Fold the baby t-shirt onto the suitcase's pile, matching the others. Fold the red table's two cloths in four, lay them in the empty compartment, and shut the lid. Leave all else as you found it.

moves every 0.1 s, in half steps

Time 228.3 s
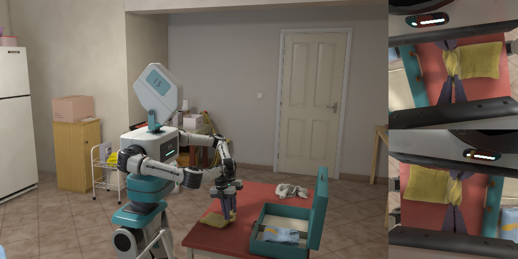C512 R544708668518598499589483458003e497629604 L554709690512599488410516540008e538629772

hold
hold
B496500500
B483500500
B468500500
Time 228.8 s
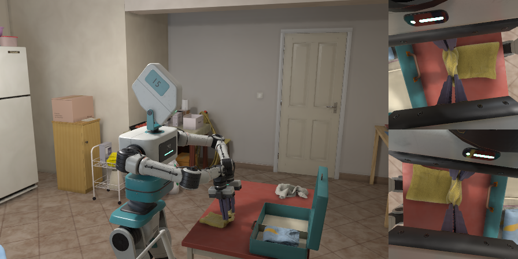C512 R540709670517599499589484458003e494629605 L550709692511599488410515540008e535629773

B458500500
B458500501
B468500501
B484500500
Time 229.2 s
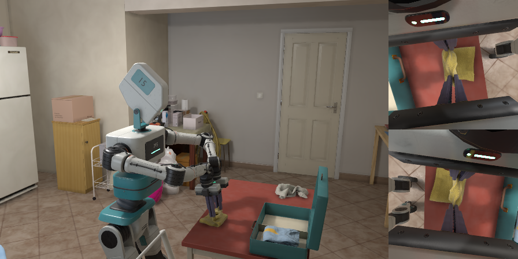C512 R525708676518598499589483458003e478629612 L535709698513598488410516540008e519629779

hold
hold
hold
hold
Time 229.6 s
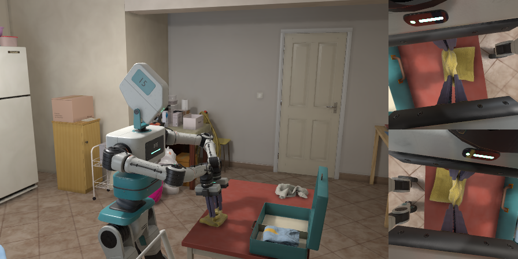C512 R525708676518598499589484458003e478629612 L535709698512599488410516540008e519629780

hold
hold
R493504507498502492500 L498504504496502493500
R486508511493506485500 L494508509493504485500
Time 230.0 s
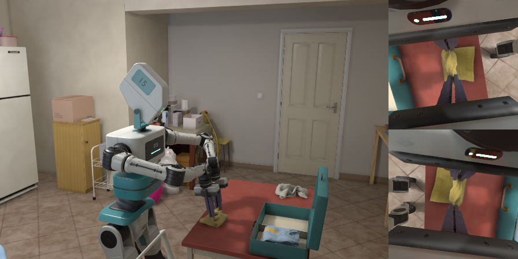C512 R524709677521598497588480457003e478629612 L535710698515598486411520541008e518630781

R482510513491506482500 L493508511491504482500
R481512514491506482500 L493510511490504480500
R477520516489510478500 L491518515488504477500
R474526518487510475500 L489526516486506473500
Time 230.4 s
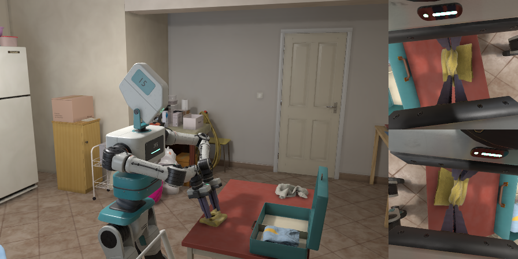C512 R520713681536593488581463454003e479630616 L532713701530593477417537542008e514632788

R477524516489508481500 L492524514489504478500
R486520511493506488500 L496518509493502485500
R491518505494504490500 L499516505495502489500
R491516505495502491500 L499516505497502490500
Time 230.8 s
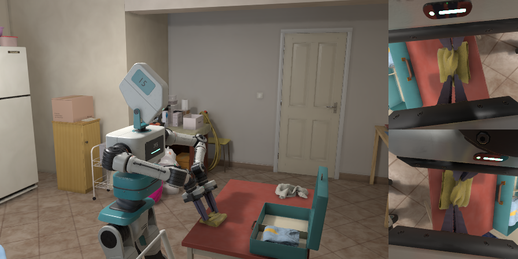C512 R517717683545587482574452453003e479634624 L531717702539588471423548541008e509635794

R493508504495502496500 L499510505497500495500
hold
R499502498
hold
R499502498500500500510 L504502502501498497510
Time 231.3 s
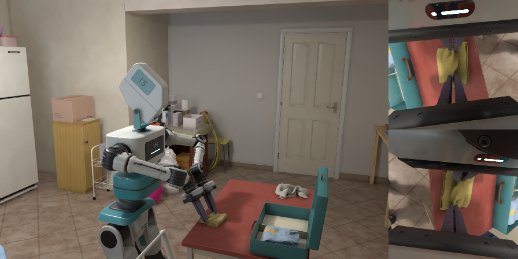C512 R516717684546587481573450454003e479635626 L531717703540587470423549541008e508636795

R496502498500500500508 L502502503501498497503
R495500499498500501519 L500502504502498499514
R495500499
R496500500500500500511 L499502503500500500506
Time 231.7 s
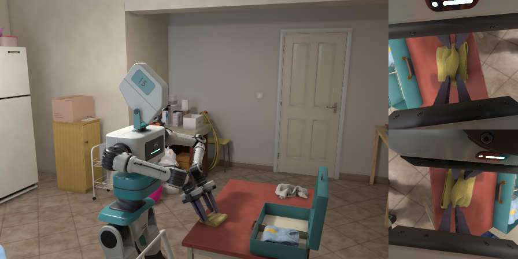C512 R515718684546586480573450454014e479635626 L531717704541586471423550540018e508636795

R490498503 L491500505
R488496507500500500503 L484498508500500500513
R486496511 L485496509
R485496509500500500503 L485496509
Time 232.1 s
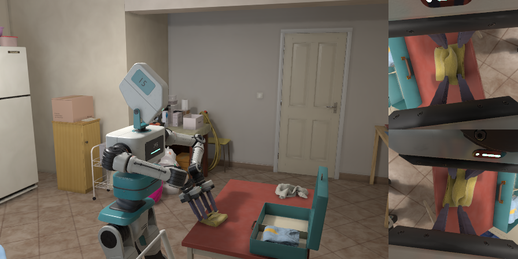C512 R513717685546586481573450454027e479636627 L528717705541586471423550540028e506636796

R486496508 L484496508
R486496508 L484496508500500500504
R484494508e502494508 L483494510
R484492508499500503500 L481492511501500502500
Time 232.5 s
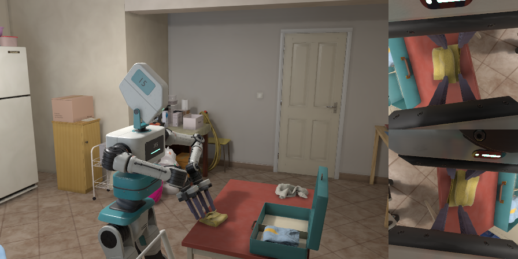C512 R510716687546586481573450454030e480635628 L525716707541586471423550540032e505635798

R485492509500500504500 L482492509502500503500
R485492509502500503504 L482492509
R485492509 L483490510502500503500
R485488509502500503500 L483488510502500503503
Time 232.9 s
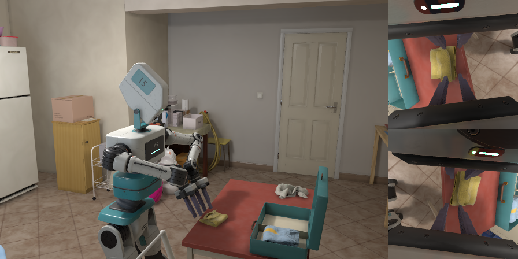C512 R506714688545587481574452453031e480635629 L521714709540587472422548541032e503634800

R488476503504498507500 L488476507504500507500
R490464492506498510500 L493464507506500510500
R493458488507500512500 L494458509507502512500
R494460490505500511500 L494462509506502510500
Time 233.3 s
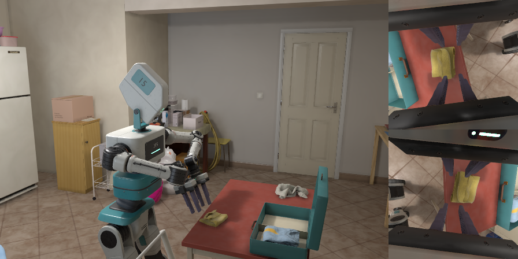C512 R504707688539591486578460452034e480632624 L518707711533591475420541543035e503630801

R495476496 L496476505504500507500
R498492501501500502500
hold
hold
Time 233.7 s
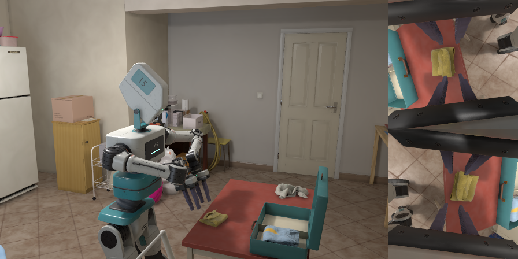C512 R503704688536592487579462452034e480630622 L518704712530592477418538544035e504628801

hold
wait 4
R503500470514500501500 L513500487502504503503e516494481
R505500439529500501500 L525502475507506507507
R506498426534500503500 L528502469508506509500
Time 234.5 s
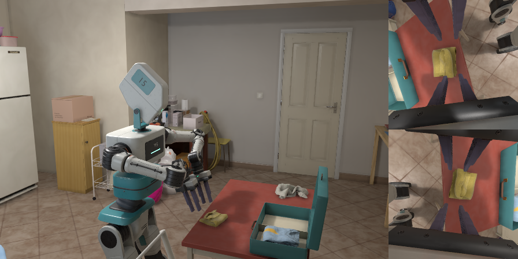C512 R504704681536593496579468448034e476631609 L520704710527594478419535547035e507628798

R504496430533500504500 L527502472507508507511
R503496432532500502500e419500378 L528504473507508507500
R504496434532502502500e410500391 L527504472507506507500
R508502448528500499500e418502416 L523506469506504506500
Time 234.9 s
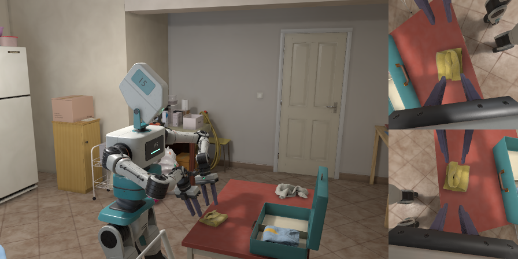C512 R504703666534592520579483441034e459631582 L527705703520596482419527553046e514628789

R513506464524498497500 L519512470505504504500
R513510471522498498500 L517514471505502504500
R515510470521498496500 L519516470505502501500
R515508470523498495500 L518514468505502501500
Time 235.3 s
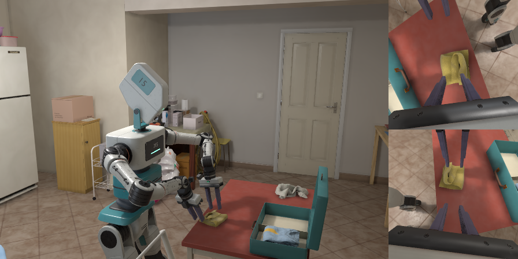C512 R507704659536586536580492441034e445633571 L531708696517598486420522556046e519630780

R513508471523498495500 L516516469505502504500
R513508471521498496500 L519514470504502502500
R511508472520498497500 L517514473504502502500
R508504483513498499500 L508508483
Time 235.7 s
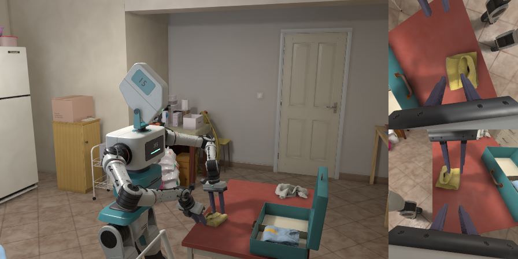C512 R510706653537579549581499441034e435634566 L534711690515598489420518557046e522632771

L503502493
R500500500
L500500500500500500500
L500502500500500500497
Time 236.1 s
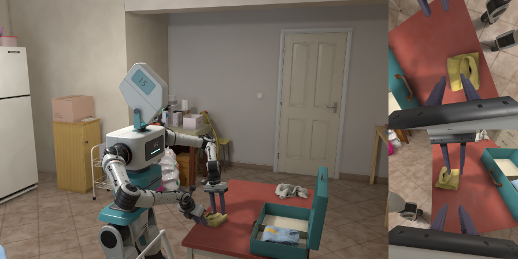C512 R511706652537577553581501442034e434634566 L535711689514598490420517558046e522632770

L503508498501500502500
L508512498503500505500
L510514497504500507500
L510516497503500505500
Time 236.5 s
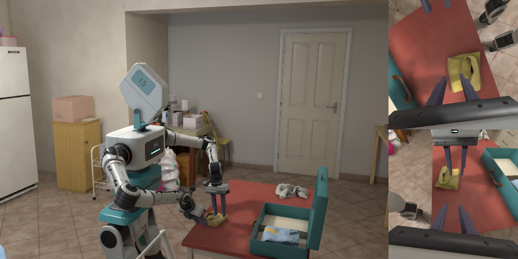C512 R510706651537577552581501442034e434634566 L536714688511599492420514558043e523633767

L503516498502500503497
L500516500
L500514500
L500514500
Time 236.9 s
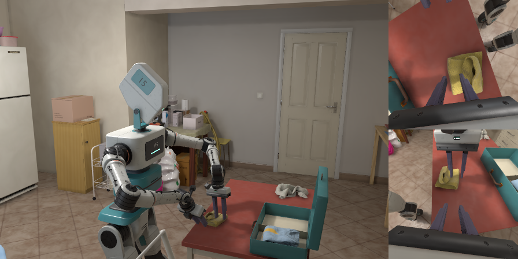C512 R510706652537577552581501442034e434634566 L537717688509599493419512558040e523634766

L500514500
L500514500
L500510500
hold
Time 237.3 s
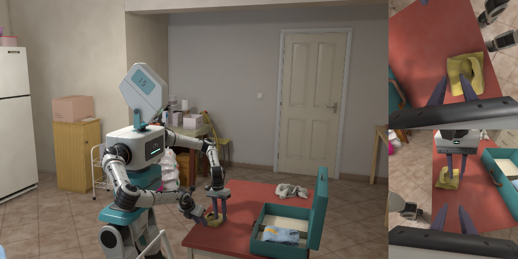C512 R510706652537577552581501442034e434634566 L537719688509599493419512558040e523635765

L500506500
hold
L500506500499500498495
hold
L500506500500500500489
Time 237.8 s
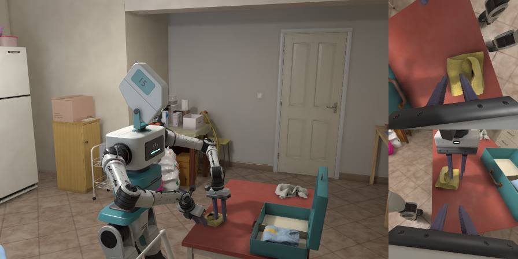C512 R510706652537577552581501442034e434634566 L537719688509599493419512558029e522635765

L500508500
L502506499499502498494
L502506499
L502508499499500498494
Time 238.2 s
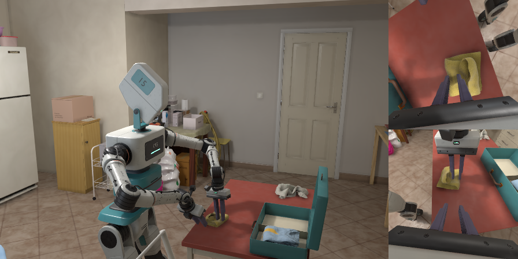C512 R510706652537577552581501442034e434634566 L537719688510599493420512559018e522635765

hold
L502508499500500500494
hold
L502508499499500498494
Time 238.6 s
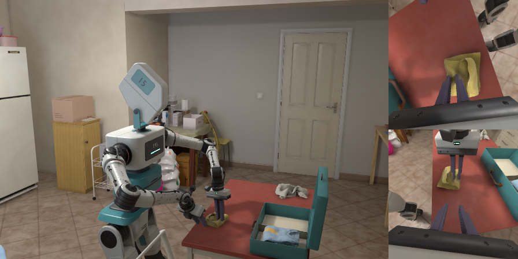C512 R510706652537577552581501442034e434634566 L537720688510599493420512558011e523635765

hold
L500510500500500500494
L500510500500500500494
L502510499500500500495
L500512500500500500495
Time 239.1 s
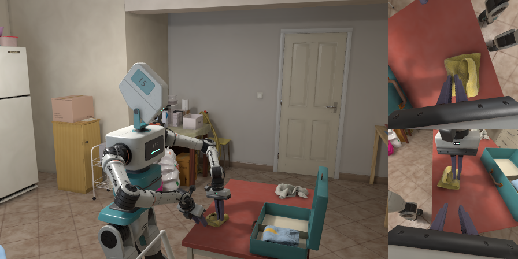C512 R510706652537577552581501442034e434634566 L537720687510599493420512558009e523635765

L500510500500500500495
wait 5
R502494499502500496508 L501500502
R502490499504500495517 L499490503501500502500e503488501
R500490500507500496500 L497482502
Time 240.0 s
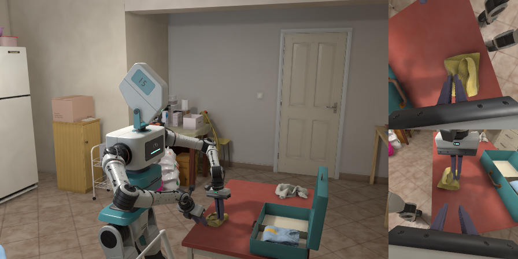C512 R510705651539575553581500442034e432634565 L537718688509599493420511558008e523634765

R501488502507502496526 L498476501501500502500
R500488500506502494500 L498474501502500503500
R500488500506500494518 L497474502
R500486500507500496500 L495468503502500503500
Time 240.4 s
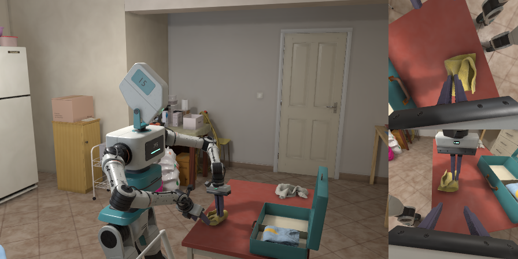C512 R511702651542571557581499441067e429634564 L536713688508600494419510558008e523632765

R500482500509500495507 L496462505502500503500
R498482501510500494500 L495458503502500503500
R498482501510500494507 L495458503502500503500
R500482500507500493500 L494460506
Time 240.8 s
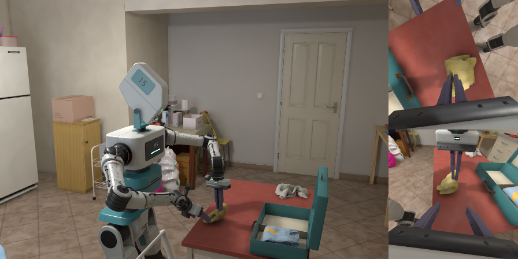C512 R510698652545565561581500441081e426634563 L535704689506600496419507559008e524628766

R503482501507500493503 L494460506502500503500
R500482500509500495500 L499458503501498502500
R500482500509500495503 L505458497499496498500
R500482500507500496500 L507460496499496498500
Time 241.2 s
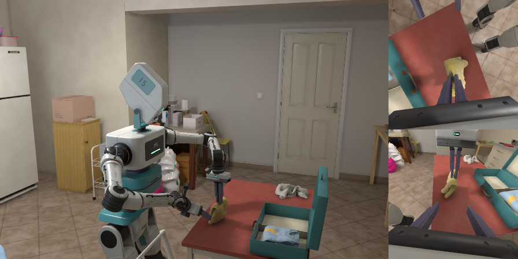C512 R511695651547560565581500441087e422634562 L535696690505600496419507558008e524624767

R500480500506500494504 L506460499499496498500e503474501
R500480500507500493500e486498497 L508460498499496498500
R500484500509500495500 L506462499499496498500
R502490499 L504476500499496498500
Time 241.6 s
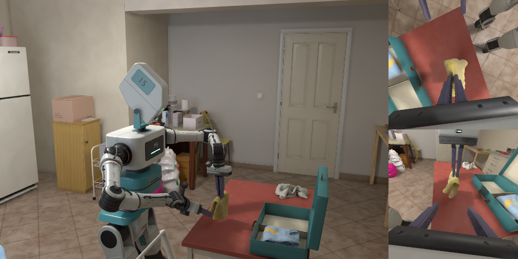C512 R511690652550553568581500441091e420634561 L537686689507600495417509555008e525619767

hold
hold
hold
hold
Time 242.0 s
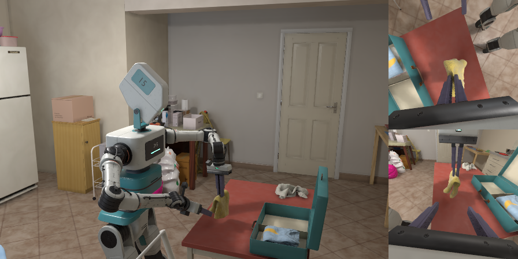C512 R511690651550553568581500441091e419634561 L537685689508600495417509554008e525618767

hold
hold
hold
hold
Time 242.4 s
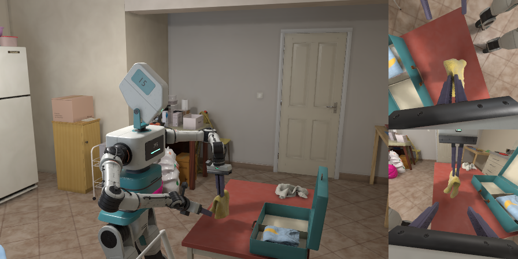C512 R511690651550553568581500441091e419634561 L537685689508600495417509554008e525618767

hold
hold
hold
hold
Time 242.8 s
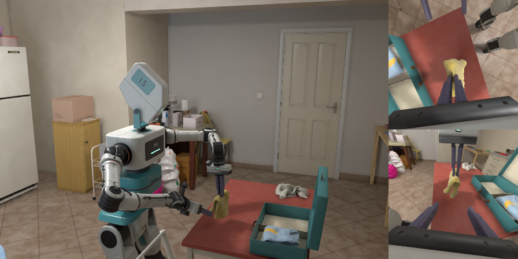C512 R511690651550553568581500441091e419634561 L537685689508600495417509554008e525618767

hold
hold
hold
hold
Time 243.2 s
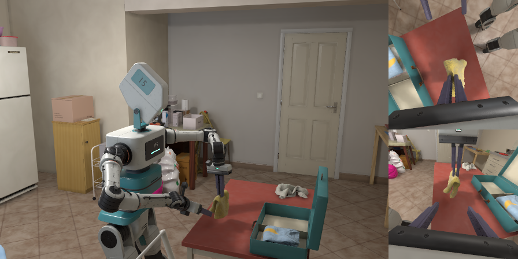C512 R511690651550553568581500441091e419634561 L537685689508600495417509554008e525618767

hold
hold
hold
hold
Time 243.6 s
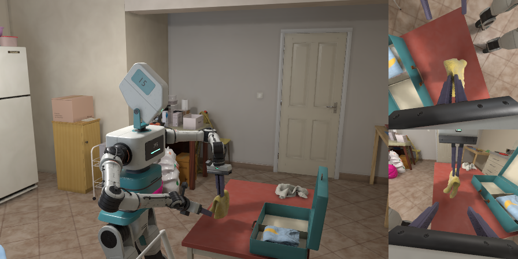C512 R511690651550553568581500441091e419634561 L537685689508600495417509554008e525618767

hold
hold
hold
hold
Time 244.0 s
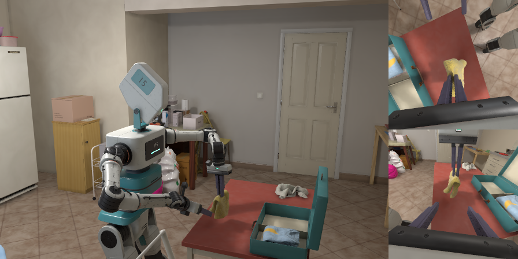C512 R511690651550553568581500441091e419634561 L537685689508600495417509554008e525618767

hold
hold
hold
hold
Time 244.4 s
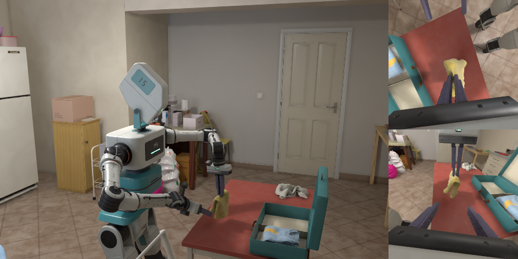C512 R511690651550553568581500441091e419634561 L537685689508600495417509554008e525618767

hold
hold
hold
hold
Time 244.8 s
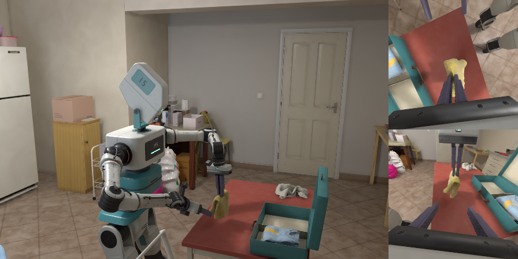C512 R511690651550553568581500441091e419634561 L537685689508600495417509554008e525618767

B504500500
B516500500
L502500499 B531500500
B541500500
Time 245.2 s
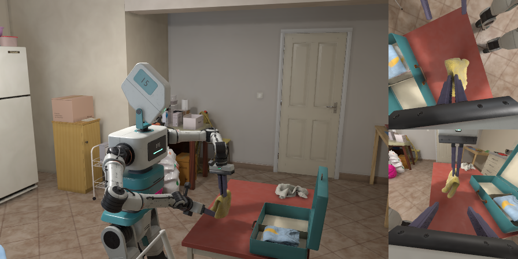C512 R516689649551553568581500441091e426634559 L542685687508600495417510554008e531618765

B542500500
B533500500
B517500500
hold
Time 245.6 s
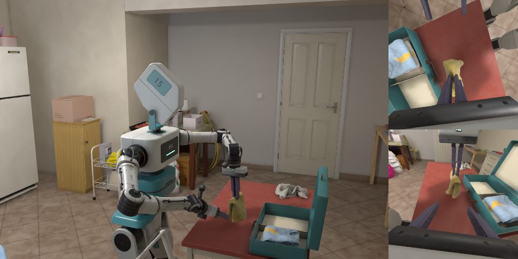C512 R531690643550553569581500441091e439634553 L557685681507600495416509554008e544618759

hold
hold
hold
hold
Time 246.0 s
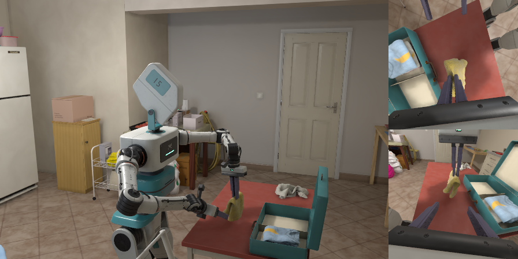C512 R530690644550553568581500441091e438634554 L556685681508600495417509554008e544618760

L500500500
hold
hold
hold
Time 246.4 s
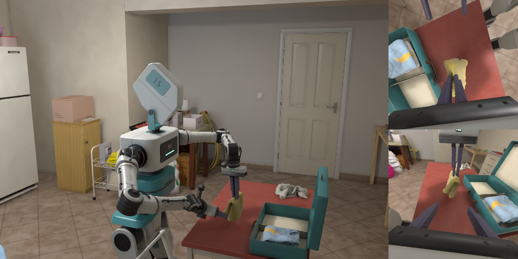C512 R530690644550553568581500441091e438634554 L556685681508600495417509554008e544618760

hold
hold
hold
hold
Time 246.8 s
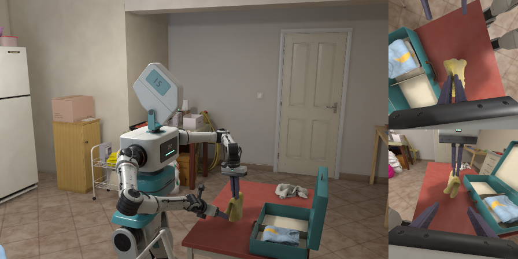C512 R530690644550553568581500441091e438634554 L556685681508600495417509554008e544618760

hold
hold
hold
hold
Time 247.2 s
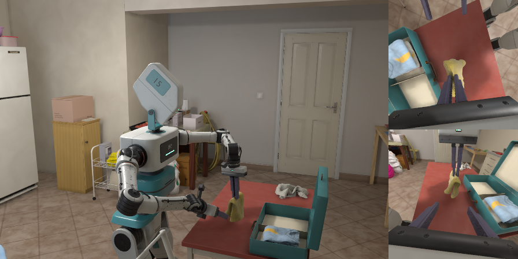C512 R530690644550553568581500441091e438634554 L556685681508600495417509554008e544618760

hold
hold
hold
hold
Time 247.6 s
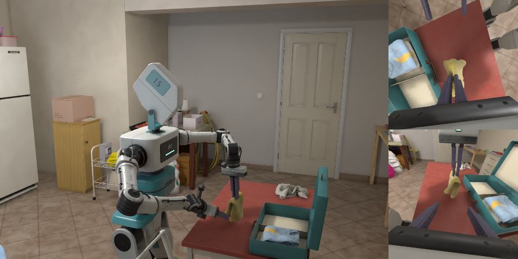C512 R530690644550553568581500441091e438634554 L556685681508600495417509554008e544618760

hold
hold
hold
hold
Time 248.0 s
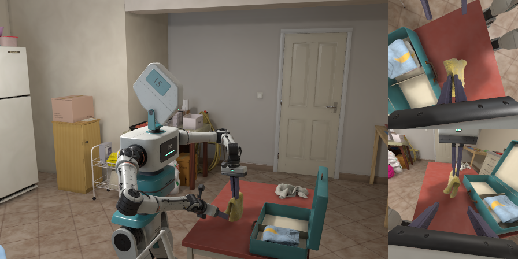C512 R530690644550553568581500441091e438634554 L556685681508600495417509554008e544618760

hold
hold
hold
hold
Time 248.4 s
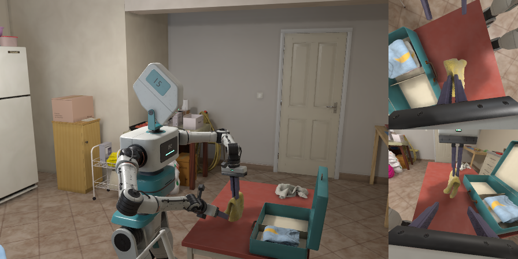C512 R530690644550553568581500441091e438634554 L556685681508600495417509554008e544618760

hold
hold
L501498502500498500500
L508492502498486501500
